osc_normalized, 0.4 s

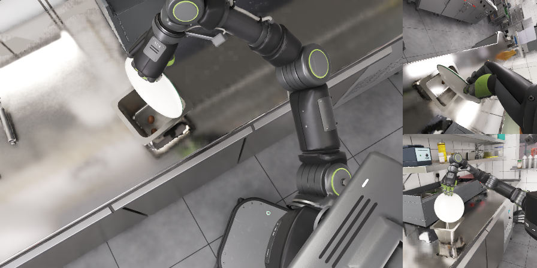R 498 -247 1144, 20 -21 -96, 34 93 -14, 0, tips 16 41 113, 24 54 111, 7 56 114, -11 58 111, -28 53 98. Camera 250 39 1843, 14 -25 -96, -93 -36 -4

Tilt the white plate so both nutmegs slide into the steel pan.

[0.000, -0.002, 0.000, -0.005, 0.000, -0.001, 1.00, 0.000, 0.000, 0.000, 0.000, 0.000, 0.000, 0.000, 0.000, 0.000, 0.000, 0.000, 0.000, 0.000, 0.000, 0.000]
